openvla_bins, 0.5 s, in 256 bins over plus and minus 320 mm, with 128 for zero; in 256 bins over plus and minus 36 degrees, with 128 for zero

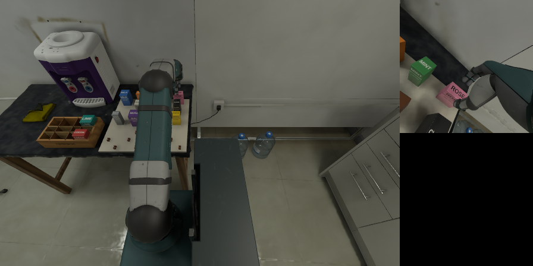R -135 -266 1029, 1 61 79, -1 -79 61, 49, tips 15 14 125, 24 78 126, 6 78 126. Base. Head -90 52. Camera 1533, 0 -61 -79

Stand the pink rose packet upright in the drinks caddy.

128 134 135 128 128 128 30 129 138 125 127 122 126 128 122 126 128 128 128 128 128
